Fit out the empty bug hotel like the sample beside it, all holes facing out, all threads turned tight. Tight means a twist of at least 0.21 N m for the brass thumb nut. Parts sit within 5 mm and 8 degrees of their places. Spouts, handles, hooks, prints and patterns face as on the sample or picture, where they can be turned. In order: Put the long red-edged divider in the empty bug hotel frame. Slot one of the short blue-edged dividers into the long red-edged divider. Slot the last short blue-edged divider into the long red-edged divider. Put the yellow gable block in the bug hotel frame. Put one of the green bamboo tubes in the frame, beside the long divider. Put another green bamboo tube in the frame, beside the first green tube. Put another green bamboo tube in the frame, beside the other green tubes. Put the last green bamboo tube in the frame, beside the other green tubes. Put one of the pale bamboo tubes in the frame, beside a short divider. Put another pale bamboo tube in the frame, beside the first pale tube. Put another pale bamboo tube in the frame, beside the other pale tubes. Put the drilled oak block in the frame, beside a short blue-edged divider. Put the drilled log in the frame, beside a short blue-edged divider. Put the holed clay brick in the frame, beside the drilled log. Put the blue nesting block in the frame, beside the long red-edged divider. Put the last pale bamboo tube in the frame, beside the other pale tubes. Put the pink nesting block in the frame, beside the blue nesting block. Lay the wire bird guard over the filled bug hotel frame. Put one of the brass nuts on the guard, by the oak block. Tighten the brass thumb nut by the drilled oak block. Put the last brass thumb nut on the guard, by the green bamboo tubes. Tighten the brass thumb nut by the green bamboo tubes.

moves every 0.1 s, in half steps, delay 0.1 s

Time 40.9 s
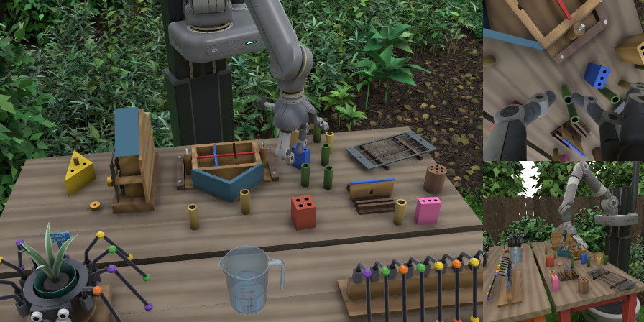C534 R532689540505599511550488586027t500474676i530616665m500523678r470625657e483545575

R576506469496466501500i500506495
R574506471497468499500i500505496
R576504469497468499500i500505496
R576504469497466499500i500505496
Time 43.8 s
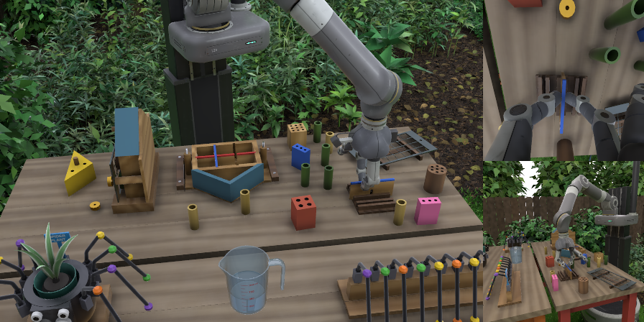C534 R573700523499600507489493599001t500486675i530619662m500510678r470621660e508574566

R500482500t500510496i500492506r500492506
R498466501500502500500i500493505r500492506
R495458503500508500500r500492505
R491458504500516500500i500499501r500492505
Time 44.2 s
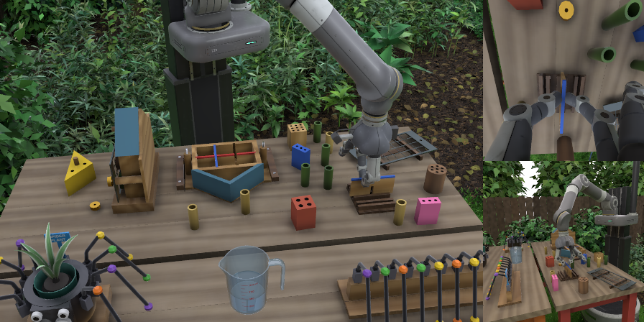C534 R573695523499600507491493599000t500486675i530608670m500510677r470611668e507569567

R480460506500530500500r500492505
R467462512500546500500t500510496r500492505
R461460514500558500500r500493504
R460464516502564499500
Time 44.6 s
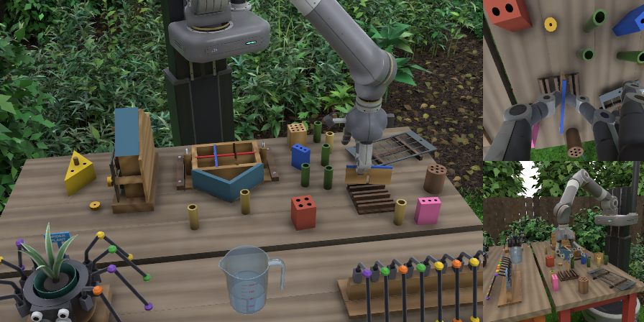C534 R567686525501600506519494598000t500486675i530608670m500510677r470601674e502559571

R459476517502566499500
R458488516501564502500
R458494516501564502500
R458498516501566502500
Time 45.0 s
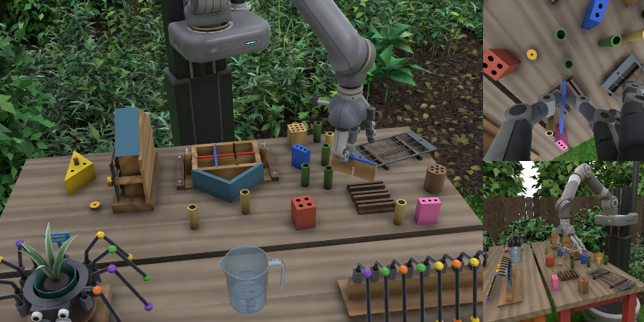C534 R558682528504600505564494576000t500486675i530608670m500510677r470598675e498549576

R456498517501566502500
R457498519500566500500
R457500519500566500500
R456500517500566500500
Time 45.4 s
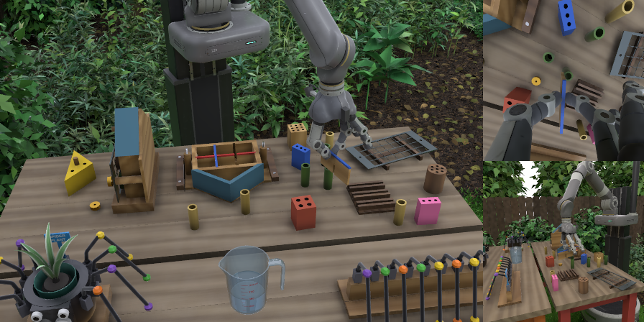C534 R548682532506600502594494534000t500486675i530608670m500510677r470598675e496542582

R458500516500568500500
R459500517501568502500e508476531
R457498519501566502500e511476531
R458498516500566500500e507478529
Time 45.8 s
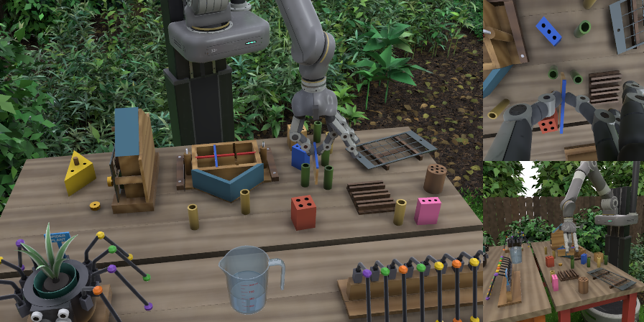C534 R539682536506600499598494482000t500486675i530608670m500510677r470598675e497536589

R458500516500566500500
R456500517500566500500
R459500517500568500500
R459500517501568502500
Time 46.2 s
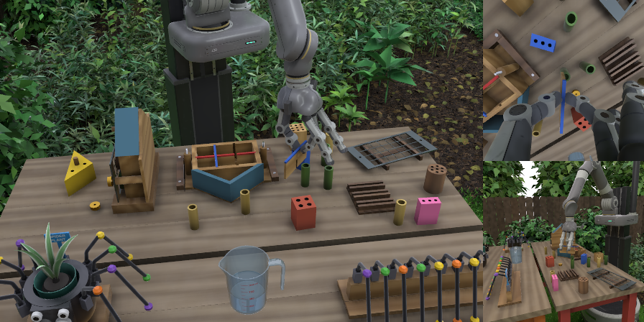C534 R529681539505600496576493435000t500486675i530608670m500510677r470598675e498532595

R459500517501566502500
R459498517500566500500
R456498517500566500500
R456500517501566502500
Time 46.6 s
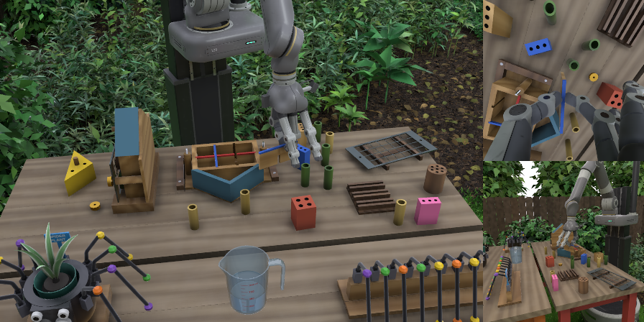C534 R520681543503600494533493406000t500486675i530608670m500510677r470598675e500530600

R458500516501566502500
R460500516498566501500
R459500517498566501500
R459500517501566502500
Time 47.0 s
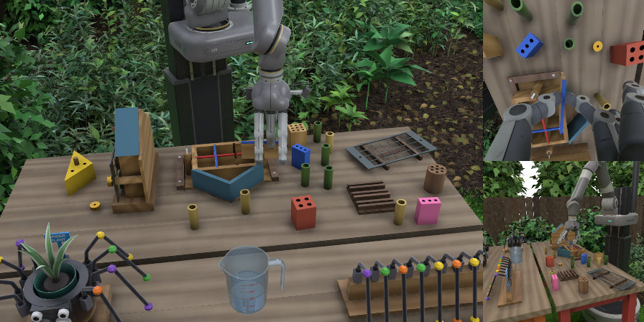C534 R510681547499600493481493402000t500486675i530608670m500510677r470598675e503528604

R459500515501566502500
R458502516500568500500
R458500516500568500500
R456500517501566502500
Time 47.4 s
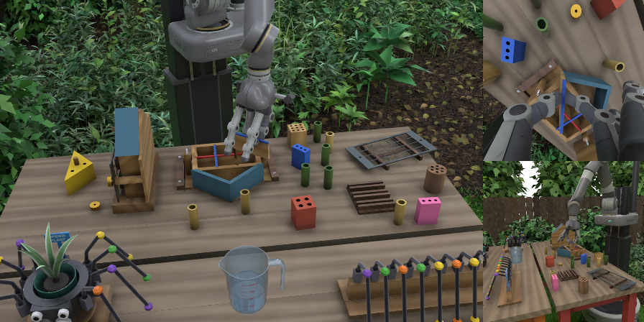C534 R501681551496600495434494425000t500486675i530608670m500510677r470598675e505528606

R458500516501566502500
R459502515500564500500
R464504514498556501500
R471506510499544503500
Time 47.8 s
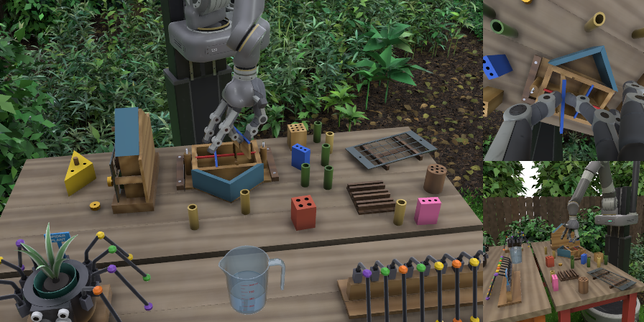C534 R491682554494600498406494467000t500486675i530608670m500510677r470598675e507529607

R479510509501532502500
R486512504500522500500
R491508501500512500500
hold
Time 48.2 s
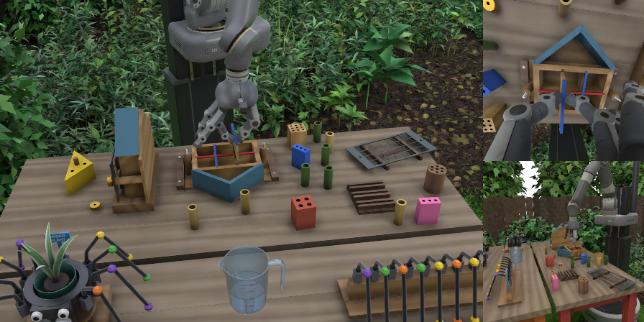C534 R487684556493600499401493489000t500486675i530608670m500510677r470598675e508531605

hold
R500500500
R502504499501500502500
R504506495505500504500
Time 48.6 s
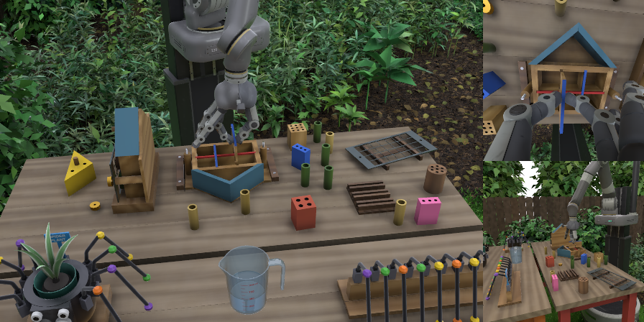C534 R487684556493600500401493490000t500486675i530608670m500510677r470598675e509531605

R506508494505500504500
R505510497504500502500
R502508499
R499508498
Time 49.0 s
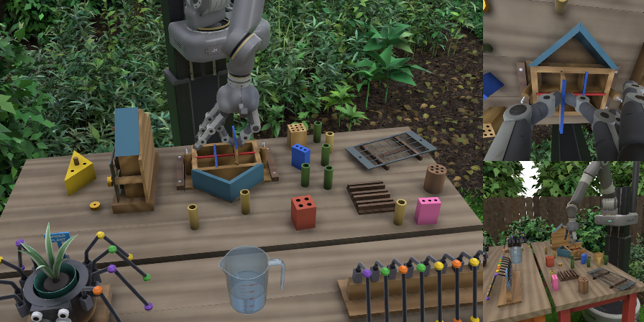C534 R488686555491600503401491489000t500486675i530608670m500510677r470598675e512534603

R501506497
R502506499497500499500
R498508501494500499500
R498510504494498499500
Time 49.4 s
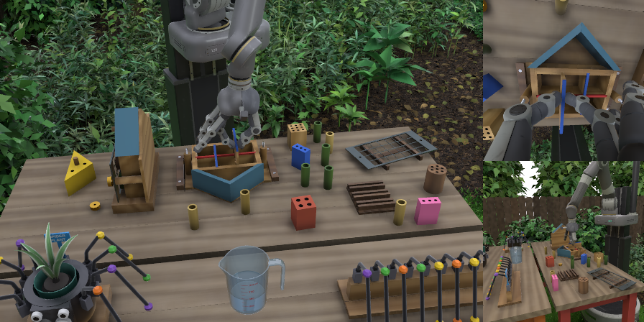C534 R488688554491600502401491490000t500486675i530608670m500510677r470598675e512534602

R501510504
R501510502497500499500
R499512503494500499500
R499510503
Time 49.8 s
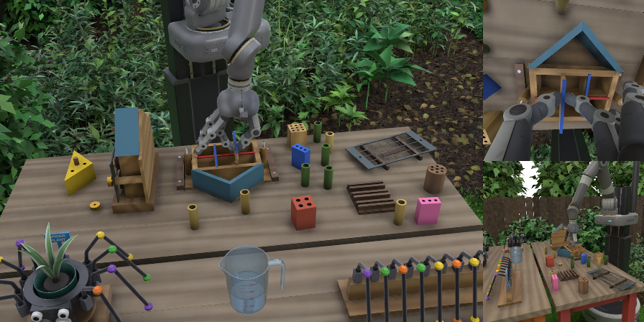C534 R488690555492600498401491489000t500486675i530608670m500510677r470598675e510534600

R499510503
R500512500
R500510500
R500510500
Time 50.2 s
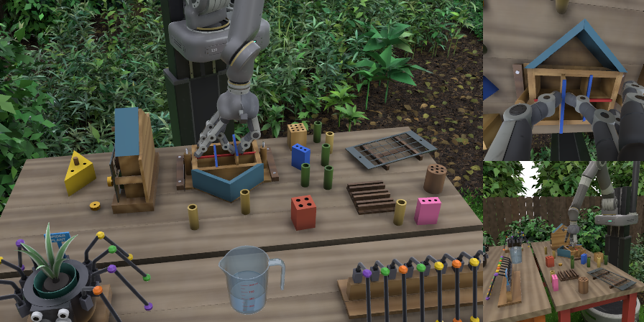C534 R488693555492600497401492489000t500486675i530608670m500510677r470598675e510536598

R500510500499500503500
R502510499500500507500
R502512499500500507500
R501512502499500506500
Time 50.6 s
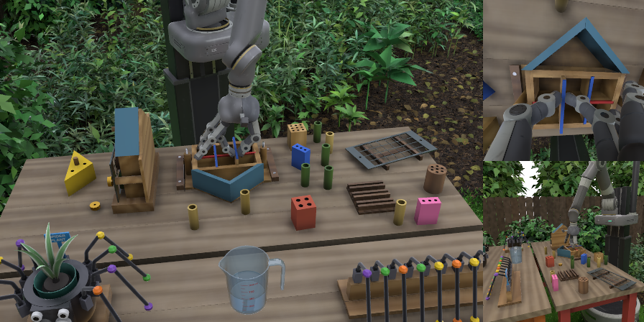C534 R488695555489599497401488489000t500486675i530608670m500510677r470598675e514539598

R500510500499502506500
R500510500499500506500
R502512499499500506500
R500512500499500506500
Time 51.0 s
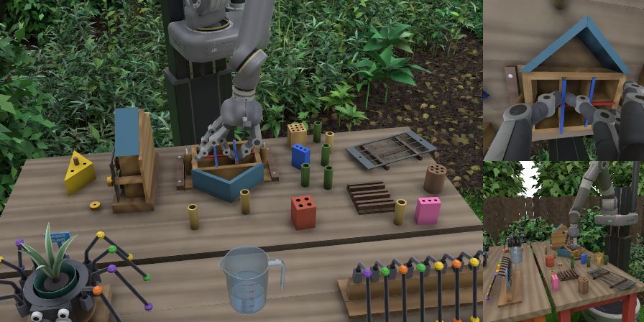C534 R488698555485599497402484490000t500486675i530608670m500510678r470598675e519542598

R500510500499500506500
R501508502
R500508500501500502500
hold
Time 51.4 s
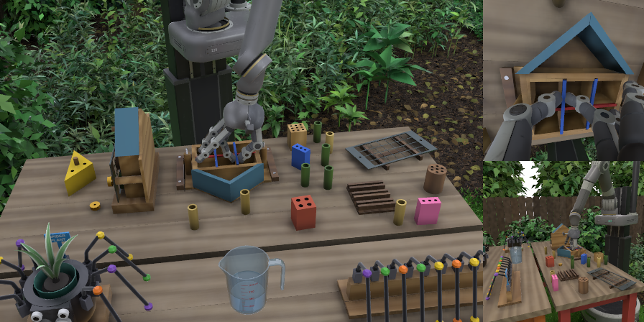C534 R488700555482598496402481490000t500487675i530608670m500510678r470598675e522544598

R500502500
hold
hold
R500498500t500507497m500488495r500499500
R500494500t500502499m500497499
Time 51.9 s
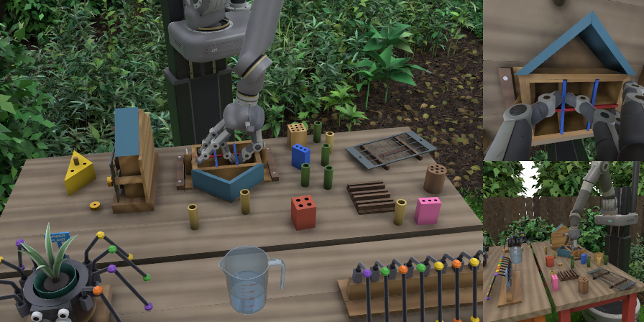C534 R488700555481598497402481490000t500487675i530608670m500510678r470598675e522544598

R498478501t500499500m500501500r500501500
R497462499t500498500m500502500r500501500
R493446493t500497500m500503499
R482438483500498500500t500495500i500501499m500505499r500501499
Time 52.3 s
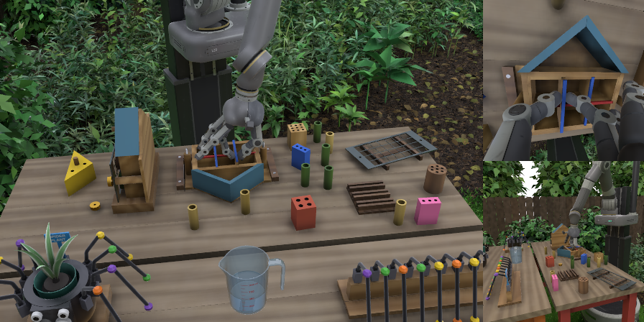C534 R488694555481598497402481490005t500485675i530608670m500513678r470599675e522540603

R466430470502496499500t500486500i500508494m500513500r500513492
R453426461502496499500i500512491m500513501r500520487
R445422457502496499500i500511491r500519487
R443420456502496499500i500509493r500513490
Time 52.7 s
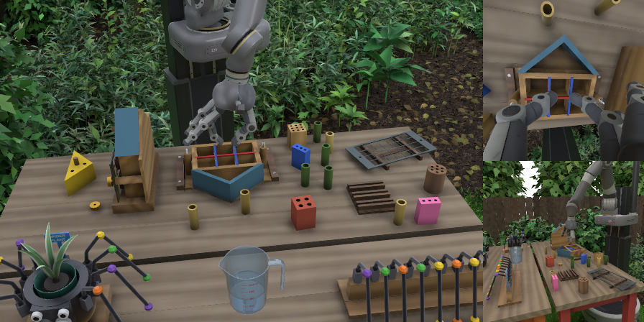C534 R480678548483598496402482487029t500473675i530617664m500525678r470613666e513532608

R443420456500496500500i500506495r500508494
R441424457500494500500r500505496
R440436463502494499500
R438450464502494499500i500500499r500501499
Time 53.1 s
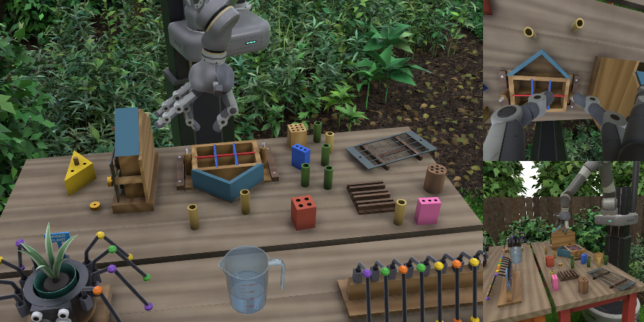C534 R467660539484599496403484483034t500470675i530624657m500527678r470624657e503526610

R430468462501494497500
R417486461501494497500i500502498
R405494462501492497500
R400496465501492497500
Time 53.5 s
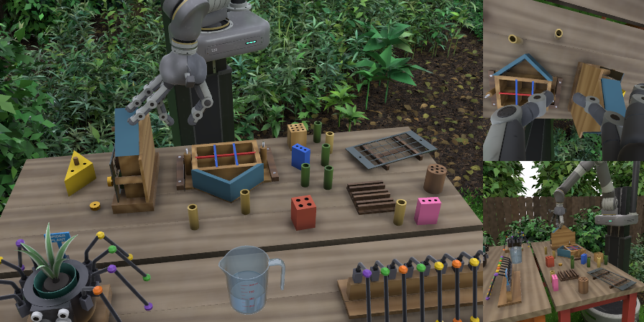C534 R450654530486599496404486478034t500470675i530621660m500527678r470625657e494527601

R398496472499492498500
R396498480499492498500
R395496485501492497500
R394496491501492497500
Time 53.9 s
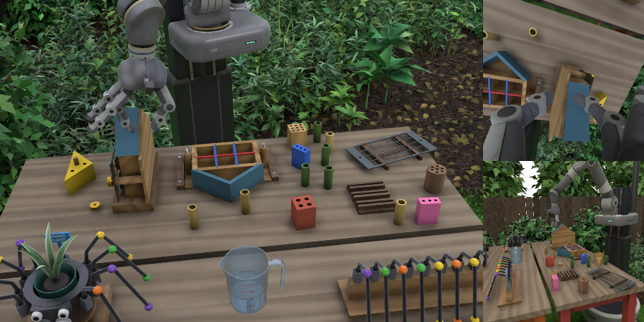C534 R427654524489599496405488471034t500470675i530623658m500527678r470625657e482530591

R393498501499492498500
R395500507499492498500
R398506512499492498500
R400516515502492499500
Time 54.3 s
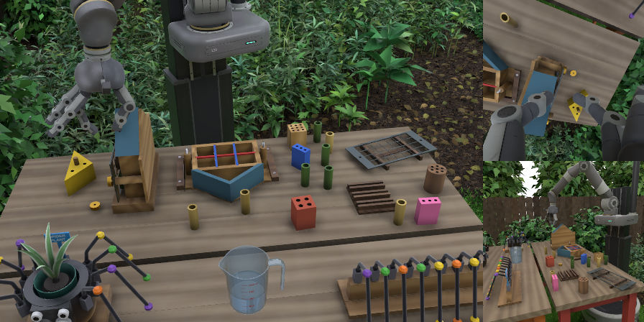C534 R403654525491600496407490465034t500470675i530623658m500527678r470625657e467533585

R400524523502492499500e442528474
R402526526499494498500
R410524528499494498500
R420522528500494500500
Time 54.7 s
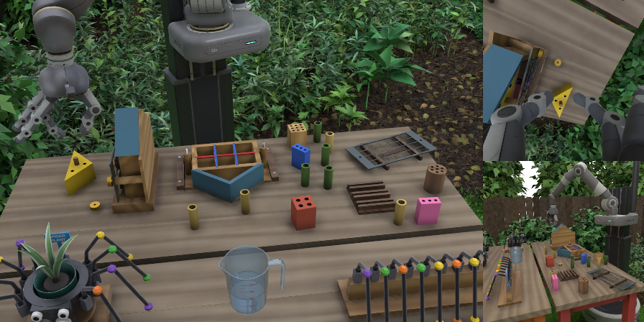C534 R381659530493600497409493460034t500470675i530623658m500527678r470625657e453540580

R442516524500496500500
R462512515
R481506508
R495500503
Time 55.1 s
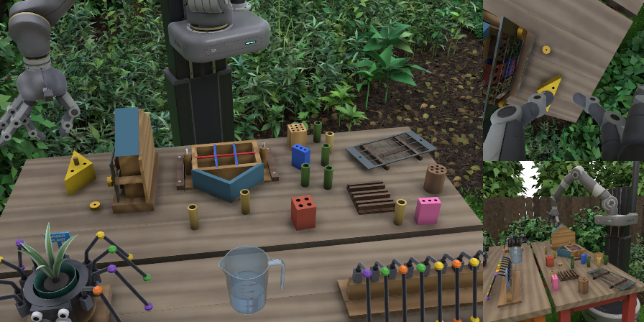C534 R369663534494600497410493457034t500470675i530623658m500527678r470625657e446543579

hold
hold
R500502500
R500510500e499510498
